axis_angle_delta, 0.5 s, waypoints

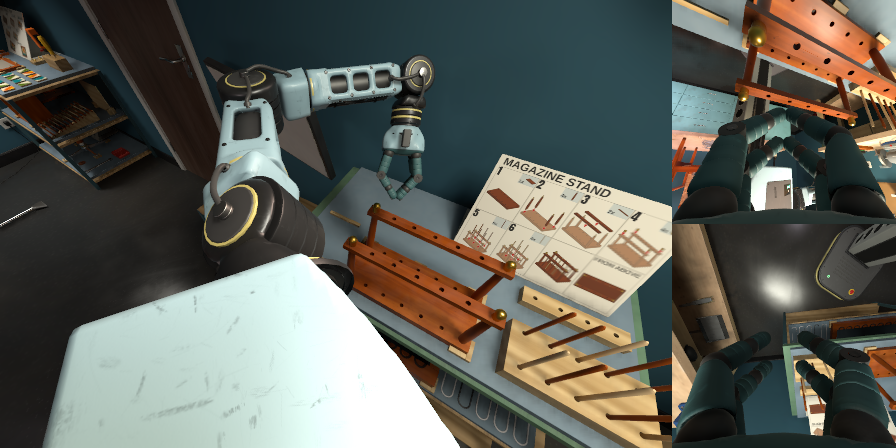R 431 -369 1164, 0 0 -100, -50 87 0, 27, tips 19 -21 131, 19 22 131, -19 21 131, -19 -21 131. L 346 383 1103, -30 -53 -79, 87 -50 0, 0, tips 19 8 130, 19 -5 130, -19 -7 130, -19 6 130. Base. Head 68 51. Camera 81 72 1480, 23 58 -78, 93 -38 0

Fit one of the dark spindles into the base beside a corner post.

right position: 0.1 -0.2 -0.1; rotation: 0.97 -0.23 -0.11 0.1; gripper: 2.7; thumb: 0.0 -0.1 0.0; index: 0.0 0.0 0.0; middle: 0.0 0.0 0.0; ring: 0.0 0.0 0.0
left position: 0.1 -0.2 0.1; rotation: 0.77 0.51 -0.38 0.1; thumb: 0.0 -0.1 0.0; index: 0.0 0.4 -0.1; middle: 0.0 0.3 0.0; ring: 0.0 -0.3 -0.1
base: -0.7 0.6 4.5
